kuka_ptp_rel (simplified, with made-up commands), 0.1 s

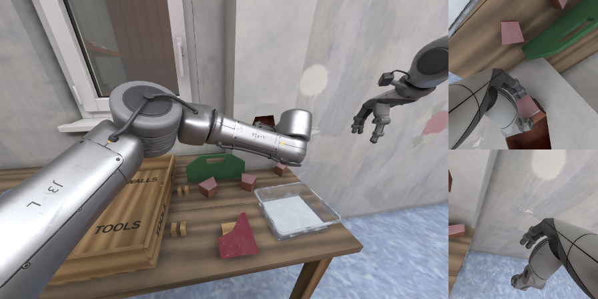R joints 66 105 -37 91 -91 85 -150, 526 -537 1062, 0 1 -100, 92 -39 0, 66, tips 12 10 134, 25 92 136, 7 92 135, -11 44 71. L joints 119 6 -93 79 63 -75 -72, 696 -250 1006, 100 -1 1, -1 5 100, 40, tips 14 -23 134, 26 -79 135, 7 -80 135, -11 -47 60. Torso joints 507. Base. Camera 145 -18 1236, 88 -13 -45, -15 -99 0

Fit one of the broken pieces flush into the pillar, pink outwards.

R: GRIP(66.0)
L: PTP_REL {A1 -0.29, A2 -0.15, A3 -0.17, A4 -0.82, A5 -0.10, A6 0.45, A7 -0.53}
L: GRIP(25.4)
